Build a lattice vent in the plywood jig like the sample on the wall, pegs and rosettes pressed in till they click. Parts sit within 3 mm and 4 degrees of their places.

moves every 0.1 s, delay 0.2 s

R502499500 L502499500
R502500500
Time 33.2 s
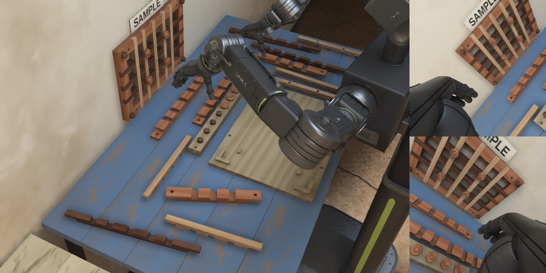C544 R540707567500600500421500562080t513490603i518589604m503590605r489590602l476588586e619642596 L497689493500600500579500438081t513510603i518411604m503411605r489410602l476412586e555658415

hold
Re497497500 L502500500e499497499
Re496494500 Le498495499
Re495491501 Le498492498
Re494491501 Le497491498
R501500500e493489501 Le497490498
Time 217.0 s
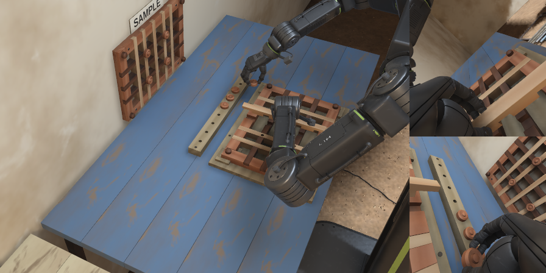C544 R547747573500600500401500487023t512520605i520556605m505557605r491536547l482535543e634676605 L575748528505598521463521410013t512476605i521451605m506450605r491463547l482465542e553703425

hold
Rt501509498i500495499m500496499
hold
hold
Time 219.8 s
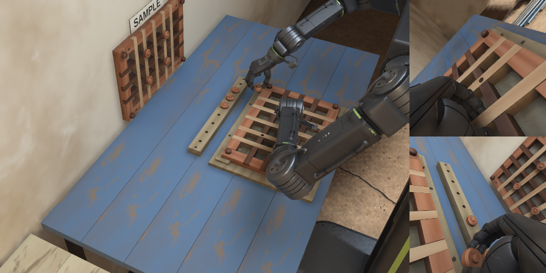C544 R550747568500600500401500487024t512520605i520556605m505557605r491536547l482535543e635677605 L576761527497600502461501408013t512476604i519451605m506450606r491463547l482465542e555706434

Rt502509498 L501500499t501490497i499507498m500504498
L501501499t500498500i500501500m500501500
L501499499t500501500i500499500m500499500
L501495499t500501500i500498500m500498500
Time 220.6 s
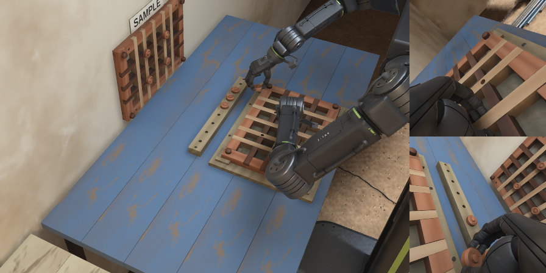C544 R550747569500600500401500487024t514520605i520556605m505557605r491536547l482535543e635677605 L576758527497600502461501408019t512479605i519448605m506447606r491463547l482465542e554706433

L451475505498485498500t500506500r500502505l500501503
R501500498 L435485507499481498500m499495499r500501503l501501505
R507500492 L427494508499478498500r500502503
R514500484 L426498508500478499500r500501503e489489506
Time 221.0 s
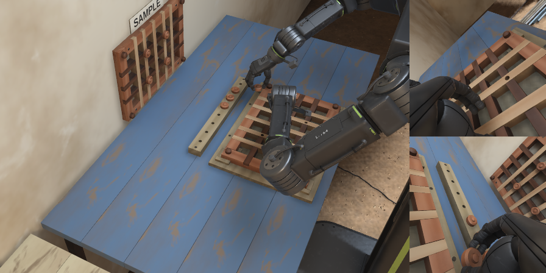C544 R550747569500600500401500487024t514520605i520556605m505557605r491536547l482535543e635677605 L566750529498600501471500404038t513486605i519436605m506435606r492465551l482467546e551702433

R525500472 L434499506500480500500
R533501464 L444499505500483500500r500500502l500500501
R534506463t500510498i498494498m501495498 L458499504500487501500
R529512469t500512498i498493498 L471499503500491501500r500500501
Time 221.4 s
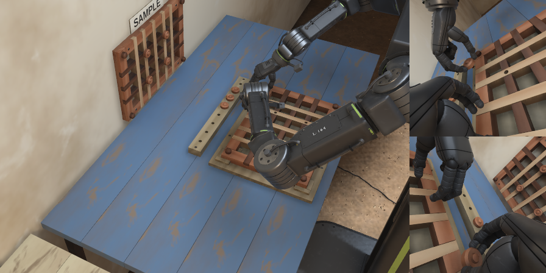C544 R556747561500600500401500487024t514520605i520556605m505557605r491536547l482535543e638679605 L540749532500600500497500400039t513486605i519435605m505435605r492466554l482467549e546698435

R518517480t500513497m500494498 L484500501500495501500
R509517489
R504512496t501510498i500495499m500496499
hold
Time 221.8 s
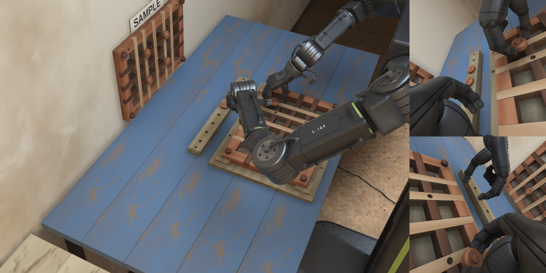C544 R563752553500600500401500487023t513520605i519556605m506557605r491536547l482535543e641684604 L532749533500600500505500400039t513486605i519435605m505435605r492466555l482467550e546697437

R501502499
hold
hold
hold
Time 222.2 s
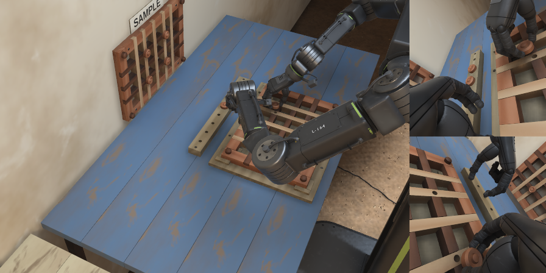C544 R564754553500600500401500487024t513520605i520556605m506557605r491536547l482535543e641685603 L532749533500600500506500400039t513486605i519435605m505435605r492466555l482467550e546697437

R501499498
R501500496
R502500494
R502501492
R502501492e495501498
R502501492
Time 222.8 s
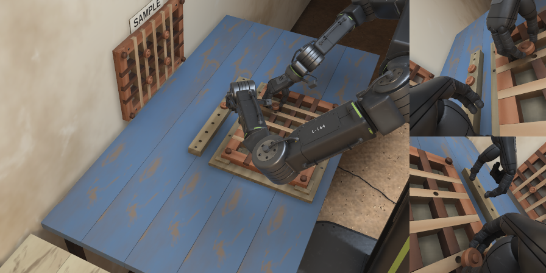C544 R564754552500600500401500487024t513520605i520556605m506557605r491536547l482535543e641686603 L532749533500600500506500400039t513486605i519435605m505435605r492466555l482467550e546697437

R501502495
R501503497
R501504499
R501503499
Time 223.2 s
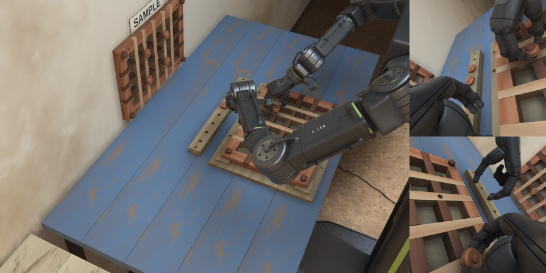C544 R564754550500600500401500487024t513520605i520556605m506557605r491536547l482535543e640687602 L532749533500600500506500400039t513486605i519435605m505435605r492466555l482467550e546697437

R501503499
R501503499
R501504499
R501504499t502509498
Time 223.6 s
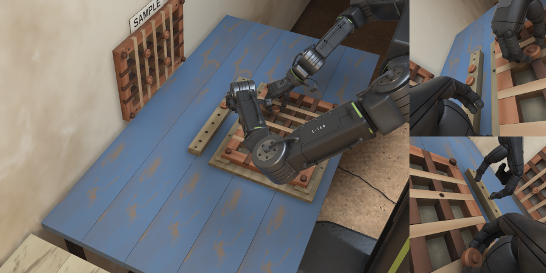C544 R564756550500600500401500487024t513520605i520556605m506557605r491536547l482535543e640687602 L532749533500600500506500400039t513486605i519435605m505435605r492466555l482467550e546697437

hold
hold
hold
R500501499t501508499i499496499
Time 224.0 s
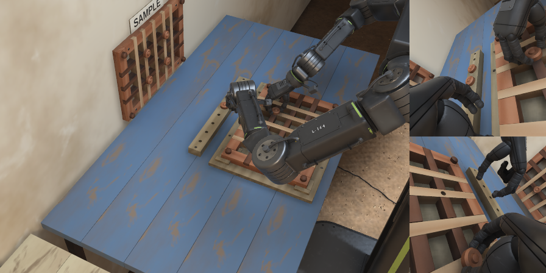C544 R564757550500600500401500487024t513520605i520556605m506557605r491536547l482535543e640688601 L532749533500600500506500400039t513486605i519435605m505435605r492466555l482467550e546697437

Rt500503500i499498500m500498500
R501499499t500499500i500501500m500501500
R502496500m500502500
R502488500t500499500i500502500m500502500
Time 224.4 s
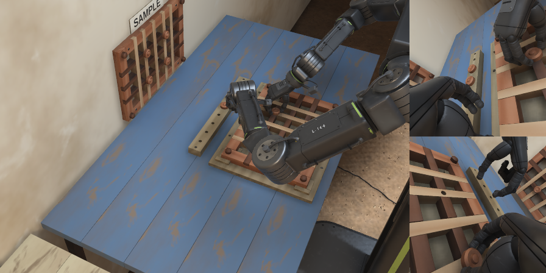C544 R564757549500600500401500487025t513518605i520556606m506557605r491536547l482535543e639688601 L532749533500600500506500400039t513486605i519435605m505435605r492466555l482467550e546697437

R504481500t500498500i500503500m500503500
R514482501t500496500i500505500m500504500
R523490504t500495500i500507500m500506500r500499504l500499503
R521501504t500497500r500499503
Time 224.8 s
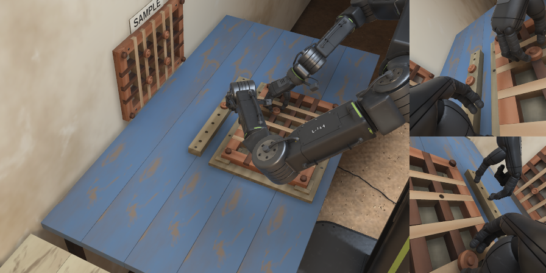C544 R565753550500600500401500487029t513517605i520559606m506560605r491536547l482535543e640687602 L532749533500600500506500400039t513486605i519435605m505435605r492466555l482467550e546697437

R513508502m499503500r500499506l501498505
R505512500
R501513499r500499504l500500502
R501511499l500500501
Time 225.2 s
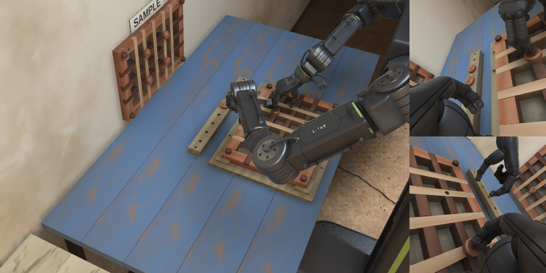C544 R571754551500600500401499486038t513513605i520565606m505565605r491534553l482533548e646686604 L532749533500600500506500400039t513486605i519435605m505435605r492466555l482467550e546697437

Rl500500502
R502504500r500500501l500500501
R502498500i501502500m501503501l500500501
R501491500501500498500i501502500
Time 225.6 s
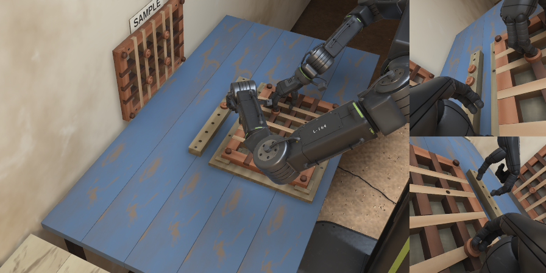C544 R571754551498600500401498486037t513513605i519563605m505563604r491534555l482533549e646686603 L532749533500600500506500400039t513486605i519435605m505435605r492466555l482467550e546697437

R498485501i501502500e495491504
R485482506i500501500e486487504 L501498499
R469485514i500500501m500499500
R454491520
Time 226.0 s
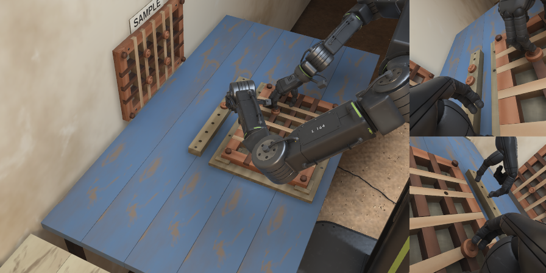C544 R570751552500600500401500487040t513513605i520566605m506566605r491534555l482533550e645684604 L532749533500600500506500400039t513486605i519435605m505435605r492466555l482467550e546697437

R446495524i500499500
R442497526
R442498527
R442498526
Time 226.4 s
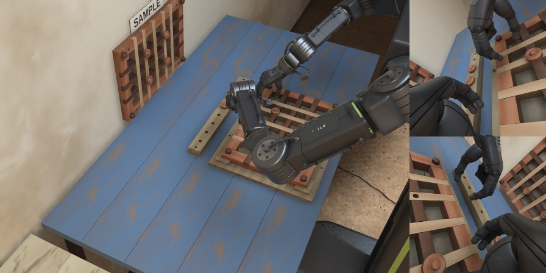C544 R555749558500600500401500486039t513513605i520565606m506565605r491534555l482533550e637681604 L532749533500600500506500400039t513486605i519435605m505435605r492466555l482467550e546697437

R443500526e458492485
R449504523
R457509520
R473513513
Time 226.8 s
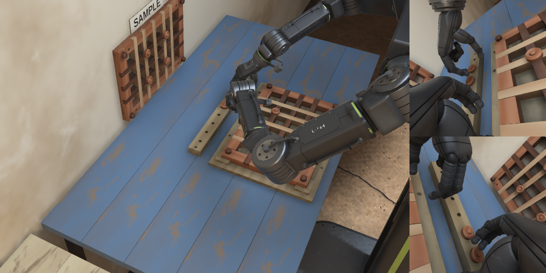C544 R533749568501600500401501486039t513513605i520565605m506565605r491534555l482533550e621678599 L532749533500600500506500400039t513486605i519435605m505435605r492466555l482467550e546697437

R487515506
R497512502
hold
hold
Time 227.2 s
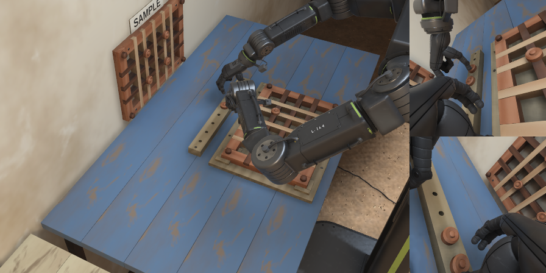C544 R526754572500600500401500486039t513513605i520565605m506565605r491534555l482533550e615680595 L532749533500600500506500400039t513486605i519435605m505435605r492466555l482467550e546697437

hold
hold
R501504499
R501508499
R502513499
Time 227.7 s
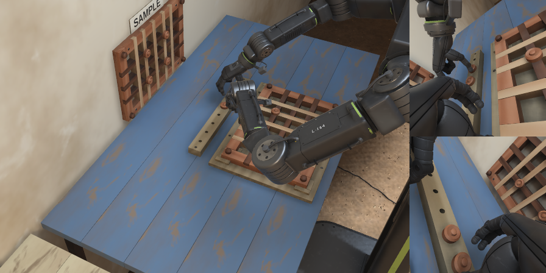C544 R526755572500600500401500486039t513513605i520565605m506565605r491534555l482533550e615680595 L532749533500600500506500400039t513486605i519435605m505435605r492466555l482467550e546697437

R502514499
R502513499
R502510499
R501505499
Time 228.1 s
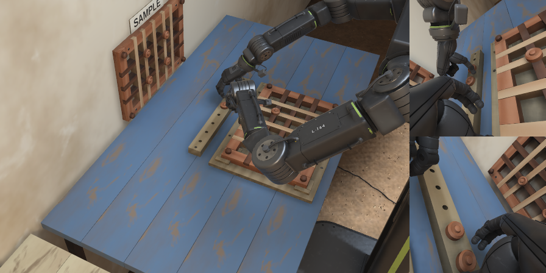C544 R526758572500600500401500486039t513513605i520565605m506565605r491534555l482533550e615682593 L532749533500600500506500400039t513486605i519435605m505435605r492466555l482467550e546697437

R501502499
Rt499500499
Rt499501499
hold
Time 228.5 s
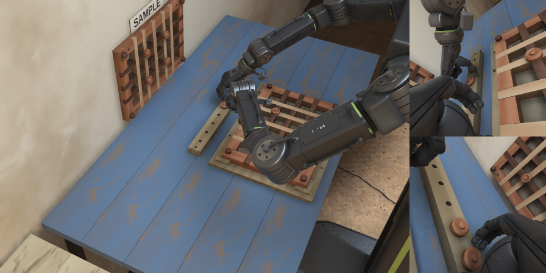C544 R526761572500600500401500487039t513513605i520565605m506565605r491534555l482533550e614684592 L532749533500600500506500400039t513486605i519435605m505435605r492466555l482467550e546697437

Rm499501500
Rt500504500i500495500m500495500
hold
Rt500504500
Rt500504500i499495500m500495500
Ri499495500m500495500
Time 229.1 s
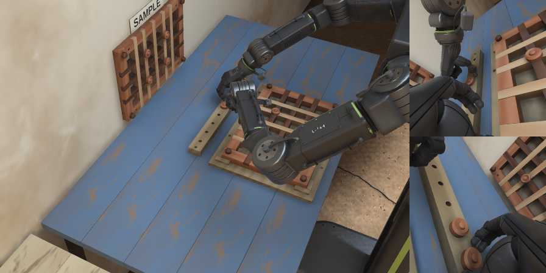C544 R526761572500600500401500487032t512516604i520561605m506560605r491534555l482533550e614684592 L532749533500600500506500400039t513486605i519435605m505435605r492466555l482467550e546697437

Rt500504500m500495500
Rt500504500i500495500m500495500
Rt500505500i500495500m499500500
Rt501500500i500495500m500501500
Rt501505499i500499499m500497499
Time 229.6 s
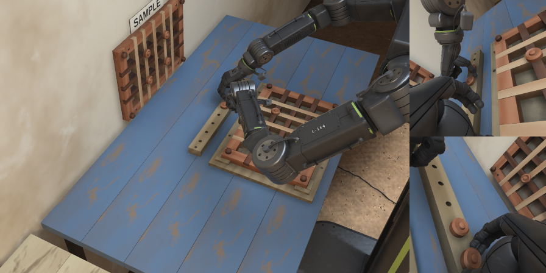C544 R526761572500600500401500487026t512518605i520557605m506556606r491534555l482533550e614684592 L532749533500600500506500400039t513486605i519435605m505435605r492466555l482467550e546697437

Rt501510498i499496498m500495498r500500498l501500499
Rt501514497i499495498m500493498l501500498
R501499499r500500497 L495499500
R501494499i499494499l501500498 L485499499
R501488499r500500498l501500498 L473499499
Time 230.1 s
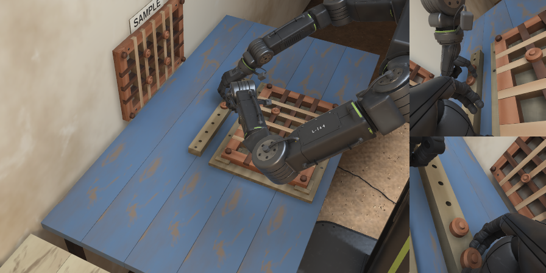C544 R526761572500600500401500487024t513519604i520556605m505555605r491534554l482533548e614684592 L532749533500600500506500400039t513486605i519435605m505435605r492466555l482467550e546697437

R501480499r500500498 L463499499
R505472493r500500498l500500498 L462499499
R510466483t500508499i500496499m500496499r500500498l500500498e506485512 L467499499
R518469467r500500498 L478499499
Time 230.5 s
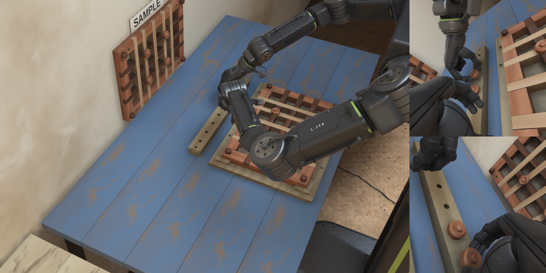C544 R526758572500600500401500486023t513519604i519556605m506555605r491534552l483533547e615682594 L524749533500600500505500400039t513486605i519435605m505435605r492466555l482467550e545695439

R526478451t500510498i500495499m499495498r500501498l500501498
R533489438t501512497m499494497r500501498
R536495432i499494498
R536498431m500494498r500501499l500501499
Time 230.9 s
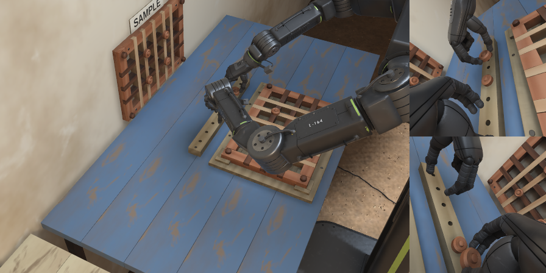C544 R532748560500600501401500487024t512519605i520556605m505555605r492534549l482534544e619680597 L515749533500600500505500400039t513486605i519435605m505435605r492466555l482467550e543694442

R536500433r500501499e495519486
R532503439
R528508448
R521513462
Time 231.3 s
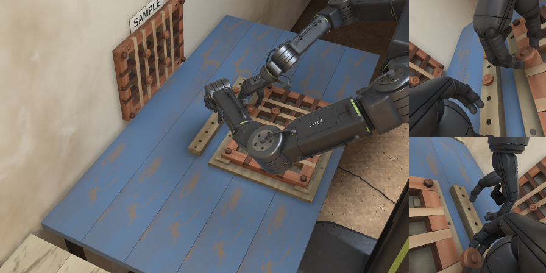C544 R544747537499600501401500487023t513519604i520555605m505555605r492535548l482535543e618687593 L515749533500600500506500400039t513486605i519435605m505435605r492466555l482467550e543694442

R513516478
R506514490
hold
R501503499
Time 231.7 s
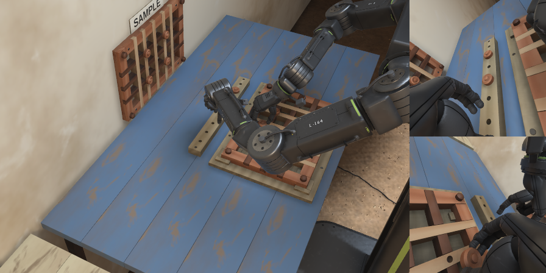C544 R550751526500600501401500487023t513519604i520555605m505555605r492535547l482535543e617692589 L515749533500600500506500400039t513486605i519435605m505435605r492466555l482467550e543694442

hold
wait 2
R501501498
R501502495
R501502493499500500500
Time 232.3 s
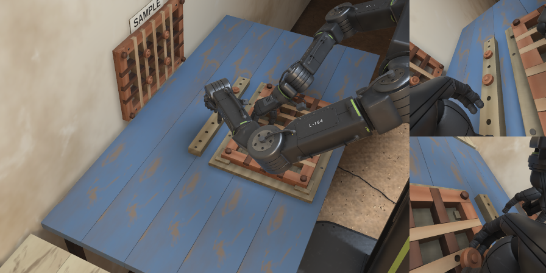C544 R550753525500600500401500487023t513519604i520555605m505555605r492535547l482535543e618694588 L515749533500600500506500400039t513486605i519435605m505435605r492466555l482467550e543694442

R501502493
R501502494
R501503496
R501503497
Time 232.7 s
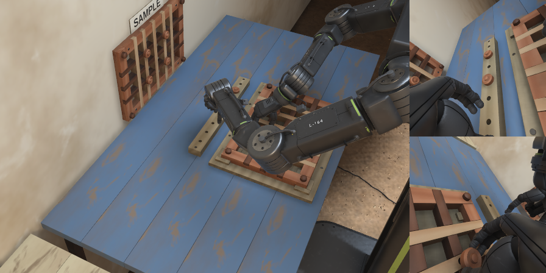C544 R550754523500600500401500487023t513519604i520555605m505555605r492535547l482535543e617695587 L515749533500600500506500400039t513486605i519435605m505435605r492466555l482467550e543694442

R501504499
R501503499
R501503500
R501503500
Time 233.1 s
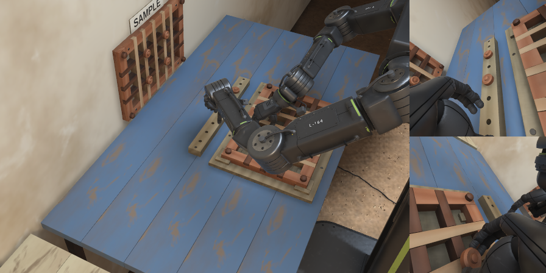C544 R550755522500600500401500487023t513519604i520555605m505555605r492535547l482535543e617696586 L515749533500600500506500400039t513486605i519435605m505435605r492466555l482467550e543694442

R501504500
R501504499
R501503499
hold
